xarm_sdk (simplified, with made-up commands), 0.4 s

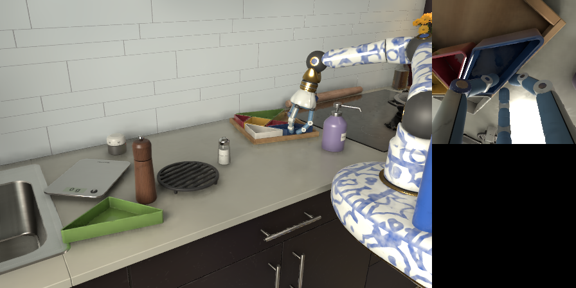R 563 -73 38, 9 24 -97, -98 21 -4, 17, tips 0 -18 146, 14 8 147, -14 8 146. Base. Camera -367 824 500, 79 -48 -38, -52 -85 -1
arm.set_servo_cartesian([562.8, -73.0, 38.3, -177.6, 14.8, -101.4])
arm.set_gripper_position(104)
arm.move_thumb(0.0, -17.8, 146.4)
arm.move_index(13.9, 8.5, 146.8)
arm.move_middle(-13.6, 8.2, 146.1)
base.move(0.0, 0.0, 0.0)

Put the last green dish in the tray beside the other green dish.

arm.set_servo_cartesian([560.6, -70.2, 71.8, -178.1, 14.7, -104.1])
arm.set_gripper_position(105)
arm.move_thumb(0.0, -17.3, 146.1)
arm.move_index(14.2, 8.5, 146.8)
arm.move_middle(-14.4, 8.4, 146.9)
